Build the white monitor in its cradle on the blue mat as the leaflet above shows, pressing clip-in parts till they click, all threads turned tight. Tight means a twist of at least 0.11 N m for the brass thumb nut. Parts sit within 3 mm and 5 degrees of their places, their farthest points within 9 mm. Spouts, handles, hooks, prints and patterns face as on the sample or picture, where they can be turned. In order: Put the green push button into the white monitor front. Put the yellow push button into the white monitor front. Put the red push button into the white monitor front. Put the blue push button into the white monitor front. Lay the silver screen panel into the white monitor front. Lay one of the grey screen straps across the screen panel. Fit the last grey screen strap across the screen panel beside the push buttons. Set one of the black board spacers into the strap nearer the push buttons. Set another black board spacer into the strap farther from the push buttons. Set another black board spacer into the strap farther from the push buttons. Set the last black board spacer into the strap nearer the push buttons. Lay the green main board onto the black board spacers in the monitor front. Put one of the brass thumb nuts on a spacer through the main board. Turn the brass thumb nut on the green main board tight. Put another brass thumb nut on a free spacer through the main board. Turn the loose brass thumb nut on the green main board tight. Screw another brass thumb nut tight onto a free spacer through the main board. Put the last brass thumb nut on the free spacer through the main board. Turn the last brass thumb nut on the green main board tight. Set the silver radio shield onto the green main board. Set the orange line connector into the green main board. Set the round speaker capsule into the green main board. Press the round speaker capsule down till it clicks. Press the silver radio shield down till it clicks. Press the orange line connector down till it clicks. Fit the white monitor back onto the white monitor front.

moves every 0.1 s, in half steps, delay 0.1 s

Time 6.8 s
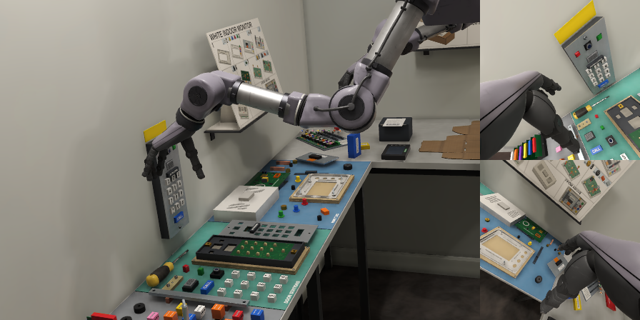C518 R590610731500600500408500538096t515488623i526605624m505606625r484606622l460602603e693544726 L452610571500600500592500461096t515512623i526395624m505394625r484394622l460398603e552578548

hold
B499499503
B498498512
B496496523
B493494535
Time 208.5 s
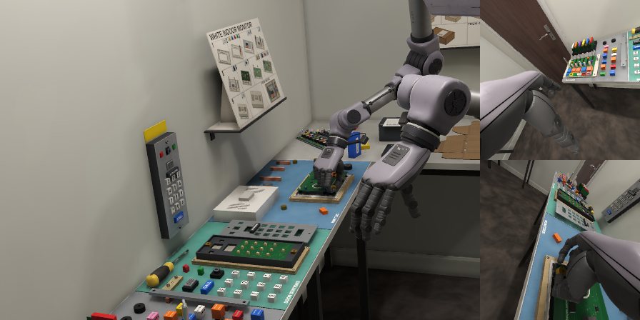C518 R557673676500600500433500425010t515528609i522563610m505543575r489540566l473538559e641585710 L551610478500600500593500536096t515512623i526395624m505394625r484394622l460398603e639578530

R506500536
R480500518t499500500
R467500512
R461498525
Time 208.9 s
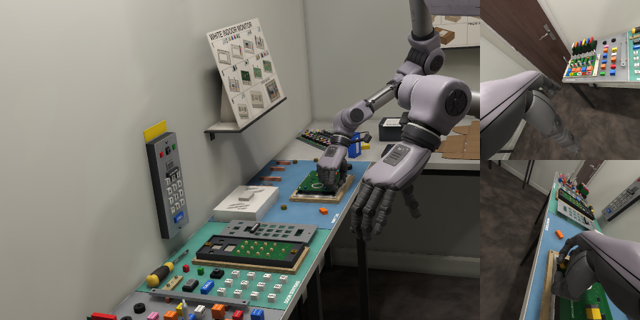C518 R558673680501600499433500425007t516530608i522562609m505543575r489540566l473538559e639583714 L552610477500600500593500536096t515512623i526395624m505394625r484394622l460398603e639578530

R461498513i500499500
R475500477
R497500462
R518500480
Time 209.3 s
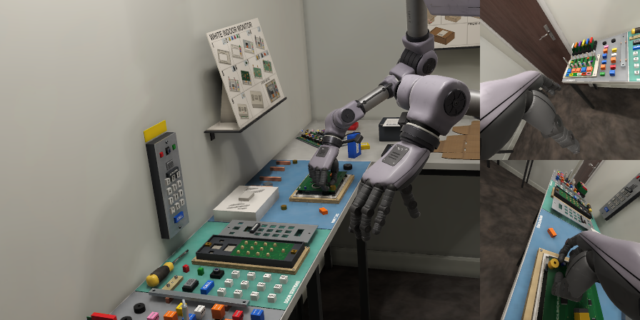C518 R551673679500600500433500425009t515530609i522563610m505543575r489540566l473538559e635586712 L551610478500600500593500536096t515512623i526395624m505394625r484394622l460398603e639578531

R531500486
R532502478t503501499
R530500496t504503499
R525500527
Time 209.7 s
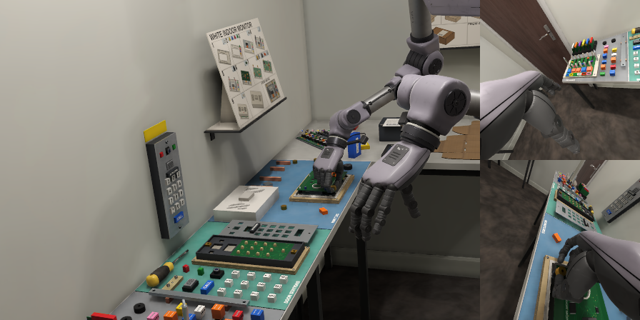C518 R557673676500600500433500425010t515528609i522563610m505543575r489540566l473538559e641585710 L551610478500600500593500536096t515512623i526395624m505394625r484394622l460398603e639578530

R504500536t501501500
R480500518t499500500
R467500514
R463496525
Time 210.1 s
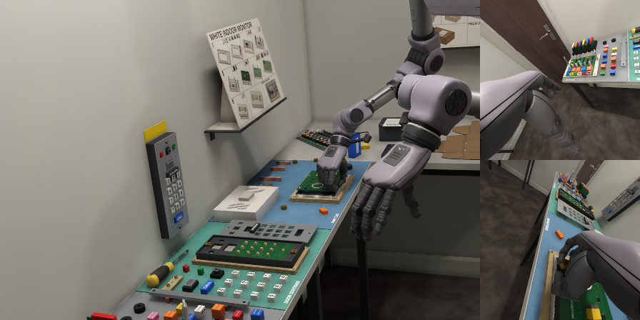C518 R558673680501600499433500425007t516530608i522561608m505543575r489540566l473538559e639583714 L552610477500600500593500536096t515512623i526395624m505394625r484394622l460398603e639578530

R451494512
R442494491i500503503
R456494489
R491494493t496504499i500503503
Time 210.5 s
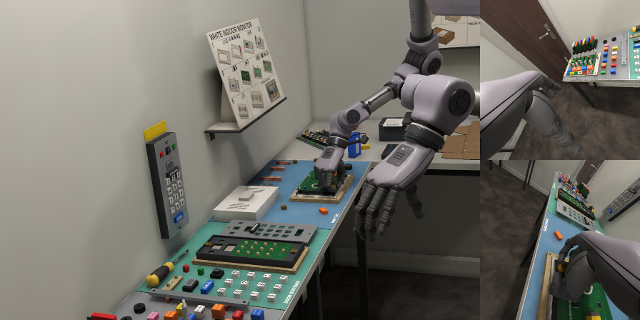C518 R554673679501600500433501425013t523525610i522562609m505543575r489540566l473538559e637585712 L552610478500600500593500536096t515512623i526395624m505394625r484394622l460398603e639578531

R499496494t493506498
Rt494507497
Rt493508496i500500499
R492496499t493509496i500499498
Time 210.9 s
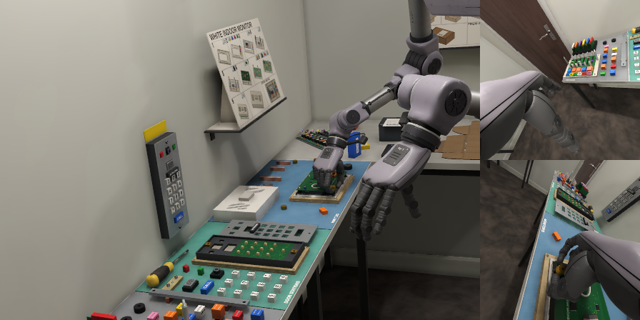C518 R555673679501600500433500426014t519525610i522565611m505543575r489540566l473538559e638585711 L551610478500600500593500536096t515512623i526395624m505394625r484394622l460398603e639578531

Rt493508496i500500498
R488496501t494508496
R489496505t494508496i500501500
R489494507
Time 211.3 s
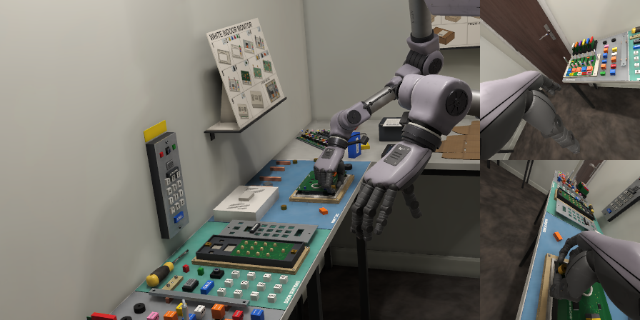C518 R556674679501600500433500426012t516527609i522564609m505543575r489540566l473538559e639585712 L552610478500600500593500536096t515512623i526395624m505394625r484394622l460398603e639578530

R489494505500494502500
R489496505500462502500
R489496505500426502500
R485494506500404502500i500499500
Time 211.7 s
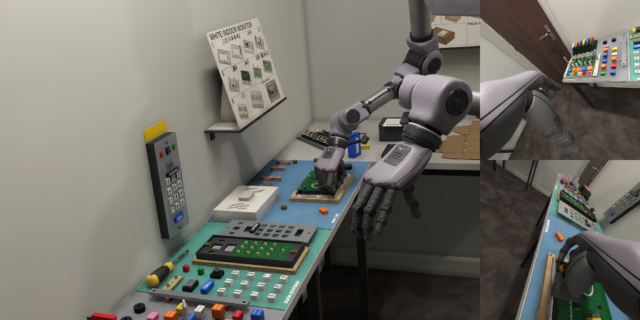C518 R557674679501600500447501415009t516530607i523565610m505543575r489540566l473538559e633584715 L552610477500600500593500536096t515512623i526395624m505394625r484394622l460398603e639578530

R480492504498404504500t493503499
R474490503498436504500t491501500
R472490501498474502500t489499501
Rt488497501
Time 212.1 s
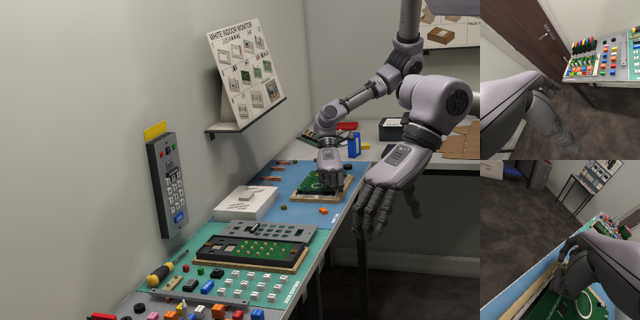C518 R559674680501600500497500400004t520535606i522565610m505543575r489540566l473538559e623585716 L552610478500600500593500536096t515512623i526395624m505394625r484394622l460398603e639578531

Rt487495501
Rt485493501
R470484500t485490502i500502500
R470476502t484489502
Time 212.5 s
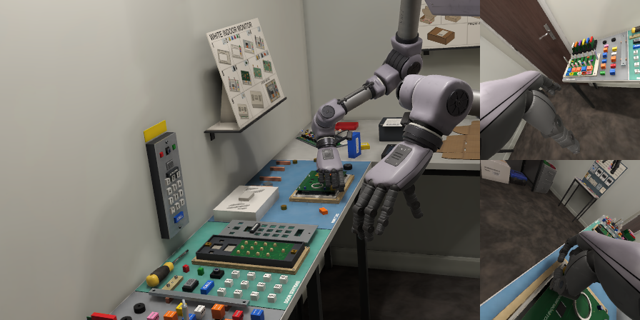C518 R559674679502600499498499400005t519534606i523565610m505543575r489540566l473538559e623585716 L552610478500600500593500536096t515512623i526395624m505394625r484394622l460398603e639578530

R470480504t484488502
R470492506t484488502
R470502506t484488502
R470506506t484487502
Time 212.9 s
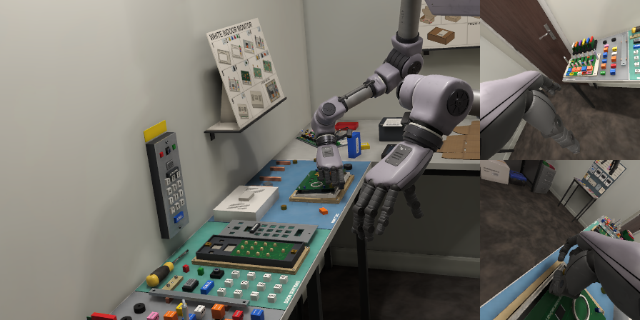C518 R559672679502600499497499400010t519530607i523567610m505543575r489540566l473538559e624585716 L552610477500600500593500536096t515512623i526395624m505394625r484394622l460398603e639578530

R471504508t484487502
Rt484487502
Rt484487501
Rt484486501
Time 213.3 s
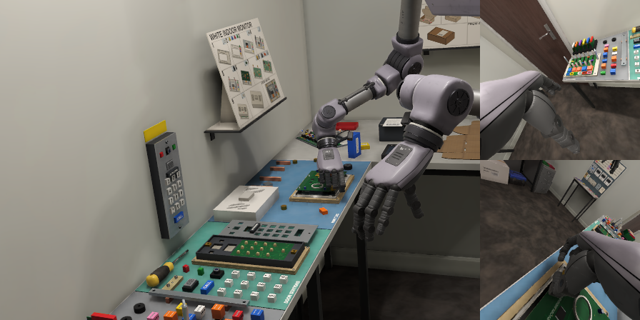C518 R559674678502600499497499400012t518528607i523567610m505543575r489540566l473538559e623585715 L552610477500600500593500536096t515512623i526395624m505394625r484394622l460398603e639578530

hold
R467494512t484488500
Rt485490500
Rt487491499
R471492510t494493501i500496500
R475492507502498504500t496495502i500495500
R478494505i500495500
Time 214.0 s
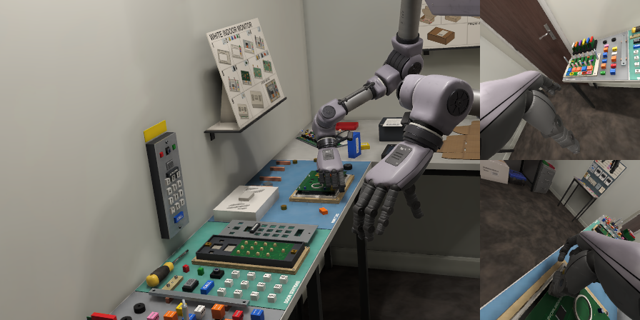C518 R559673679501600500497500400010t520529606i522565610m505543575r489540566l473538559e624585715 L552610477500600500593500536096t515512623i526395624m505394625r484394622l460398603e639578530

R482496504500500504500t494497502i499495500
R484496504500510502500t494499502i500495500
R483496506500524502500t494500502i500495500
R484496504500542502500t494501501i500495500
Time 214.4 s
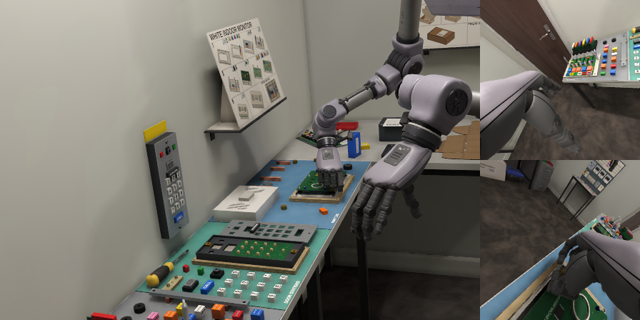C518 R558673679501600500490500400005t522531607i522558610m505543575r489540566l473538559e626585716 L552610478500600500593500536096t515512623i526395624m505394625r484394622l460398603e639578530

R486496504500558502500t494503501i500495500
R488496503500570502500t494504500i500495500
R490496503500574502500t495505500i500495500
R490496503500574502500t497505499
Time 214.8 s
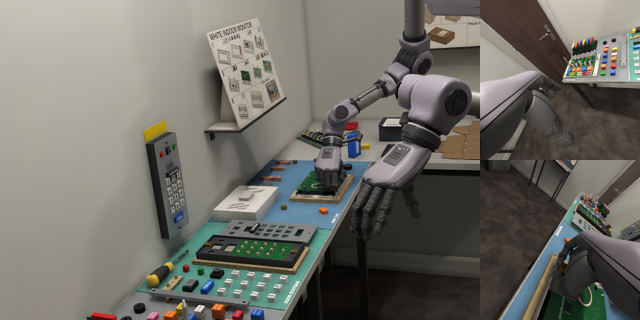C518 R557673679501600500448500415000t518533609i521554611m505543575r489540566l473538559e637584714 L552610478500600500593500536096t515512623i526395624m505394625r484394622l460398603e639578530

R491498505502574502500t498505499
R491498505502568502500t499505500
R489496507500554502500t500499500
R489496509500536502500t501506496i499493495m500500498r500500499l500500499
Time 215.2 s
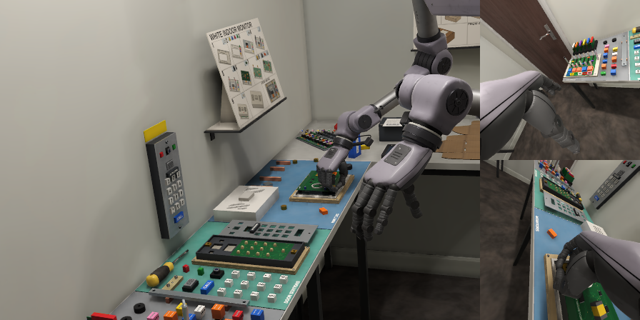C518 R557673678501600499413501450000t515538609i521550610m505543575r489540566l473538559e647585704 L552610477500600500593500536096t515512623i526395624m505394625r484394622l460398603e639578530

Rt502512493i499488491m500500497r500500497l500500497
Rt503518490i499484487m500500497
R491494509502500502500m500500497r500500497
Rm500500497r500500497l500500498
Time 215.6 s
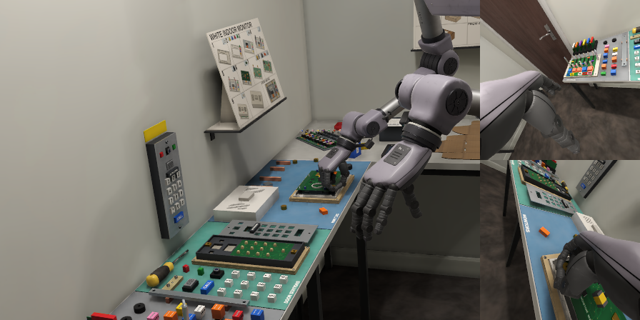C518 R557673678501600499408500461000t516539607i521547608m505544571r489540563l473538556e648586702 L552610477500600500593500536096t515512623i526395624m505394625r484394622l460398603e639578530

R491496509m500500497l500500498
Rt503517491m500500497r500500497l500500498
R491496509500498502500t502514492i499488490m500500499r500500499
R491496509500496502500t501504497i500500496m500500502r500500502l500500502
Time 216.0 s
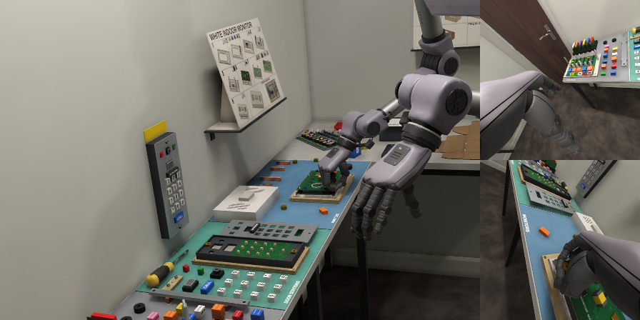C518 R557673678500600499408500461000t516539607i521547608m505544568r489541560l473538554e648586702 L552610477500600500593500536096t515512623i526395624m505394625r484394622l460398603e639578530

R491496509502484500500t500493501i501513501m500500506r500500506l500500505
R491496509502464500500t500489502i502517501m500500506
R489496507500440502500i502517503l500500503
R484494504498418502500t500494501i502516504
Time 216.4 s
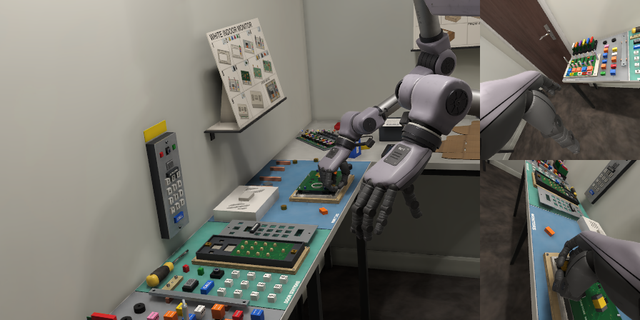C518 R558674680501600501420501439005t516530609i522557607m505543574r489540565l473538559e644585708 L552610478500600500593500536096t515512623i526395624m505394625r484394622l460398603e639578531

R482492498498404502500i501514504
R484492498498400500500t500499499i501511503
R490496497498412500500
R490494499496424500500t495501499i499496500
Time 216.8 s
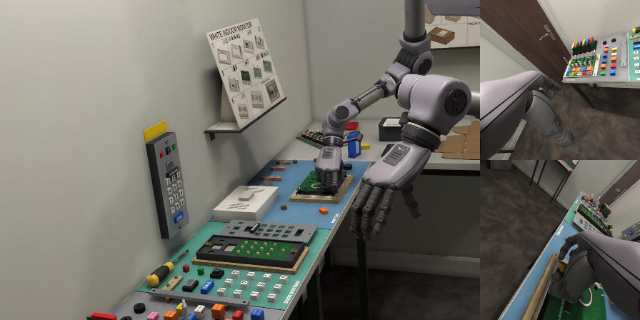C518 R558674679500600501476501403015t521527608i523571610m505544574r489541566l473538559e629585716 L552610478500600500593500536096t515512623i526395624m505394625r484394622l460398603e639578531

R486494500498450500500i499494499
R482494500498478502500
Rt490500500
Rt489499500i500499500
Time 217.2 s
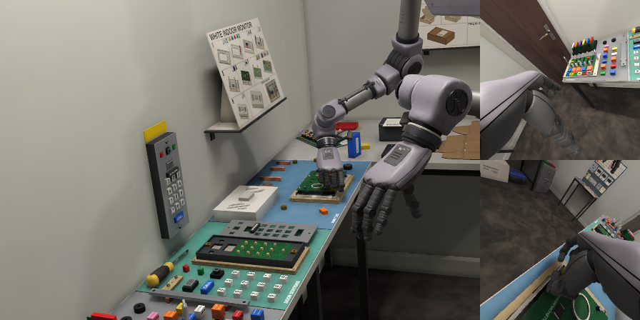C518 R559674679501600500498500400010t522530608i523565610m505544574r489541566l473538559e624585715 L552610478500600500593500536096t515512623i526395624m505394625r484394622l460398603e639578531

Rt490496500i500501500
R480488498t489495500
R480480500t488495501
R480480502t487495501
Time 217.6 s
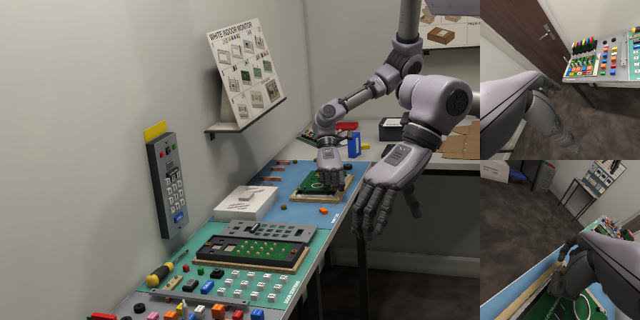C518 R559672679501600499497499400012t520528607i523566610m505544574r489541566l473538559e624585716 L552610478500600500593500536096t515512623i526395624m505394625r484394622l460398603e639578530

R480490502t486495501
R480500500t485495500
R478508501
R476506503t486495500
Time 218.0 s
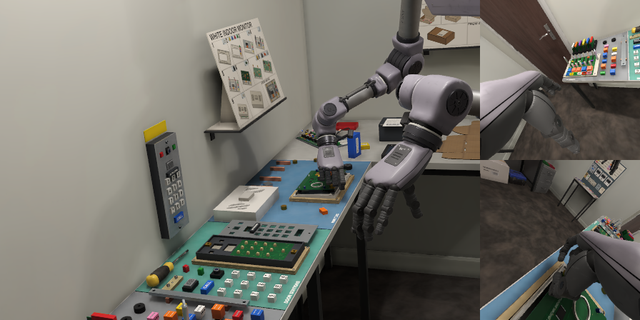C518 R560673679501600499497499400012t518528607i523566610m505544574r489541566l473538559e624585716 L552610478500600500593500536096t515512623i526395624m505394625r484394622l460398603e639578530

R474500503
hold
Rt486494501
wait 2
Rt492494502i500498500
R472496505t496499501i499495500
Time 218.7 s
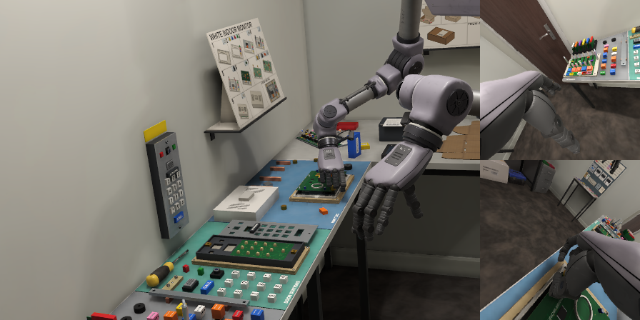C518 R560673679501600499497499400013t518527607i523566610m505544574r489541566l473538559e624585715 L552610477500600500593500536096t515512623i526395624m505394625r484394622l460398603e639578530

R475496507502500504500t497499501
R476494505502504502500t496500501i500495500
R480494502500514502500t494501501i499495500
R482494502500530502500t494502501i500495500
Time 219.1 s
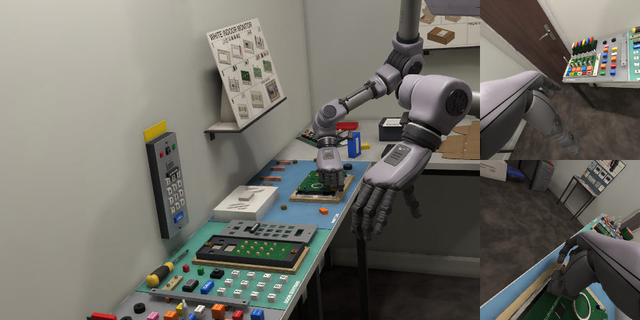C518 R558673679501600500493500400007t522530608i522560610m505544574r489541566l473538559e625585716 L552610478500600500593500536096t515512623i526395624m505394625r484394622l460398603e639578530

R484496504500548502500t493503500i499495500
R486496502500564502500t494504500i500495500
R488496501500572502500i499495500
R490496501500574502500t496505499i500495499
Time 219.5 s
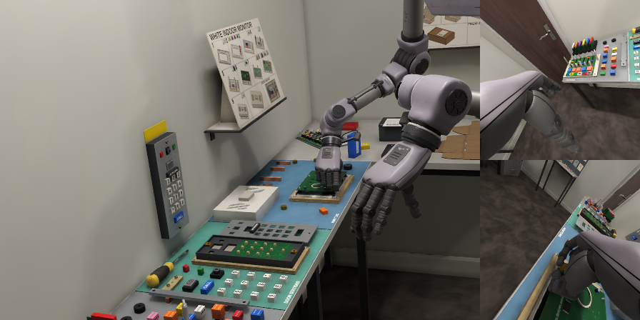C518 R558673680501600500456500410002t519532609i522555610m505544574r489541566l473538559e635584715 L552610478500600500593500536096t515512623i526395624m505394625r484394622l460398603e639578530

R490498503500576502500t498505499
R491498507502574502500t499504500i500497499
R491496507502562502500t500504500
R489496507502548502500t500504500
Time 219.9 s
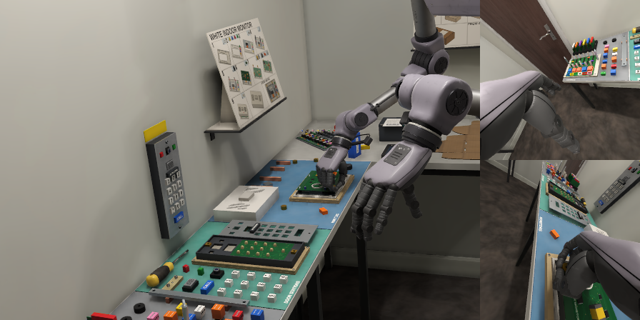C518 R558673679501600499416501445000t516538608i521551609m505544574r489541566l473538559e646585706 L552610477500600500593500536096t515512623i526395624m505394625r484394622l460398603e639578530

R489496509502528502500t500504500
Rt500503499i500498499
Rt501509495i499492495m500500498r500500498l500500498
R489496509500500502500t503515490i499486490m500500497r500500497
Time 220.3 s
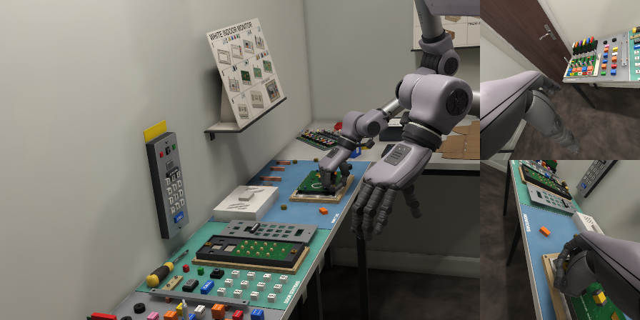C518 R558673679501600500408501460000t515540609i521550609m505544574r489541565l473538559e648586702 L552610477500600500593500536096t515512623i526395624m505394625r484394622l460398603e639578530

Rt503517489i499485488m500500497l500500497
Rm500500497r500500498
R495496507t502511493i499491492m500500499r500500499l500500499
R500498502t501501498i500502498m500500502r500500502l500500502
